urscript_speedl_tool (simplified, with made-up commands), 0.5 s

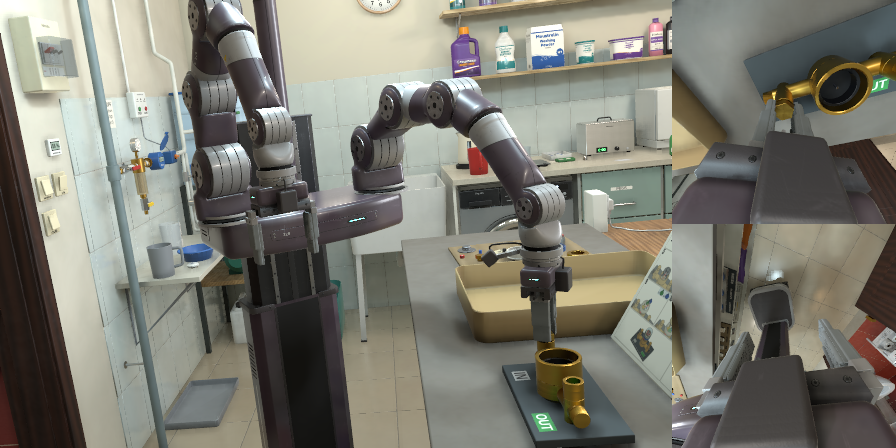R -119 262 1100, 0 100 0, -90 0 -44, 94. L 318 436 1036, 0 100 0, -54 0 -84, 25. Base. Camera 1394, -2 20 98, 99 11 0

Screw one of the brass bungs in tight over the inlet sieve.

right: speedl(in_tool([0.000, 0.000, 0.000, 0.00, 0.00, 0.00]), a=5)
right: rq_move(0)
left: speedl(in_tool([0.000, -0.001, 0.000, 0.00, 0.01, 1.08]), a=5)
left: rq_move(218)
set_base([0.000, 0.000, 0.000])
